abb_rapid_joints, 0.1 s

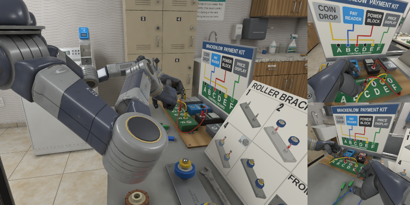R joints 48 65 -88 111 37 -60 89, 515 -55 138, 11 56 -82, 98 -19 0, 15, tips 15 26 124, 15 68 125, 7 44 74, -10 40 66, -21 39 60. L joints 23 58 -46 50 78 -55 2, 685 83 105, -8 -66 -74, -98 19 -6, 15, tips 15 -26 124, 15 -68 125, 7 -44 74, -9 -41 66, -21 -39 60. Torso joints 566. Base. Camera 145 -697 426, 43 83 -35, 89 -46 0
T_ROB_R: MoveAbsJ [48.1,64.9,-88.1,111.2,37.4,-60.2,88.8], vmax, fine, tool0;
T_ROB_R: g_MoveTo 14.7;
T_ROB_R: Set_thumb [15.3,25.9,124.2];
T_ROB_R: Set_index [15.3,67.6,124.8];
T_ROB_R: Set_middle [6.7,43.7,74.3];
T_ROB_R: Set_ring [-9.5,40.1,65.5];
T_ROB_R: Set_little [-21.4,39.2,59.5];
T_ROB_L: MoveAbsJ [23.0,57.8,-45.9,50.2,78.3,-55.2,2.2], vmax, fine, tool0;
T_ROB_L: g_MoveTo 14.6;
T_ROB_L: Set_thumb [14.8,-26.1,124.4];
T_ROB_L: Set_index [15.3,-67.6,125.5];
T_ROB_L: Set_middle [6.6,-43.9,74.3];
T_ROB_L: Set_ring [-9.5,-40.5,65.9];
T_ROB_L: Set_little [-20.9,-38.8,59.8];
Set_torso [566.4];
Set_base [0.0,0.0,0.0];

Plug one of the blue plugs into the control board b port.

T_ROB_R: MoveAbsJ [48.2,65.0,-88.0,111.3,37.6,-60.3,88.7], vmax, fine, tool0;
T_ROB_R: Set_thumb [15.1,25.2,124.2];
T_ROB_R: Set_index [15.2,67.3,124.8];
T_ROB_R: Set_middle [6.6,43.5,73.9];
T_ROB_R: Set_ring [-9.6,39.9,65.1];
T_ROB_R: Set_little [-21.0,38.7,59.6];
T_ROB_L: MoveAbsJ [25.2,61.3,-47.3,52.7,79.5,-58.1,5.8], vmax, fine, tool0;
T_ROB_L: Set_index [15.3,-67.7,125.5];
T_ROB_L: Set_middle [6.6,-44.0,74.5];
T_ROB_L: Set_ring [-9.5,-40.8,65.3];
T_ROB_L: Set_little [-20.7,-38.8,59.8];
Set_base [-0.1,-0.1,0.0];
